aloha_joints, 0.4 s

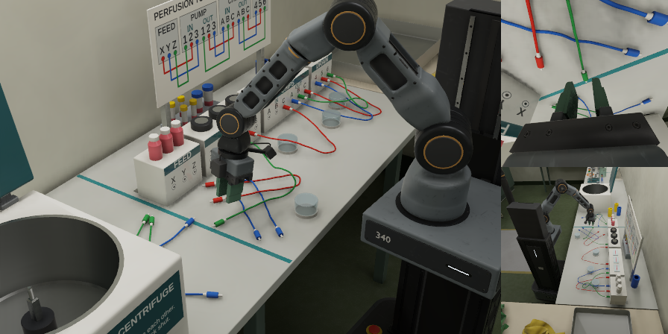R joints 64 34 107 14 34 -65, 281 -405 80, 16 -3 -99, 18 98 0, 27. Torso joints 464. Base. Camera 1169 426 903, -65 -55 -53, -64 77 -2
[1.125, 0.597, 1.875, 0.236, 0.589, -1.135, 0.28, 0.464, 0.000, 0.000, 0.000]

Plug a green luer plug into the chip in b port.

[1.126, 0.632, 1.856, 0.301, 0.566, -1.213, 0.28, 0.464, 0.000, 0.000, 0.000]
